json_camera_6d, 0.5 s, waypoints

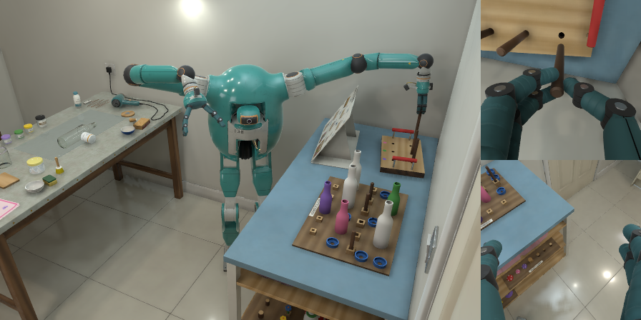R -138 -123 1548, 32 91 -27, -91 22 -35, 126, tips 0 -75 146, 12 74 147, -12 74 147. L 863 -239 1963, 12 89 45, 30 -46 84, 3, tips 0 10 145, 12 -10 146, -12 -9 147. Base. Camera 1037, -1 -86 -51
{"right": {"position": [-0.138, -0.123, 1.548], "rotation": [0.260, -0.357, -0.897, -0.910, 0.219, -0.351], "gripper": 0.126, "thumb": [0.000, -0.075, 0.146], "index": [0.012, 0.074, 0.147], "middle": [-0.012, 0.074, 0.147]}, "left": {"position": [0.863, -0.239, 1.963], "rotation": [-0.946, -0.038, 0.323, 0.303, -0.459, 0.835], "gripper": 0.003, "thumb": [0.000, 0.010, 0.145], "index": [0.012, -0.010, 0.146], "middle": [-0.012, -0.009, 0.147]}, "base": [0.000, 0.000, 0.000]}

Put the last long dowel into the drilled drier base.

{"right": {"position": [-0.138, -0.123, 1.548], "rotation": [0.260, -0.356, -0.897, -0.910, 0.219, -0.351], "gripper": 0.126, "thumb": [0.000, -0.075, 0.146], "index": [0.012, 0.074, 0.147], "middle": [-0.012, 0.074, 0.147]}, "left": {"position": [0.854, -0.210, 1.979], "rotation": [-0.947, -0.050, 0.318, 0.303, -0.471, 0.829], "gripper": 0.000, "thumb": [0.000, 0.005, 0.144], "index": [0.012, -0.007, 0.146], "middle": [-0.012, -0.005, 0.145]}, "base": [0.000, 0.000, 0.000]}
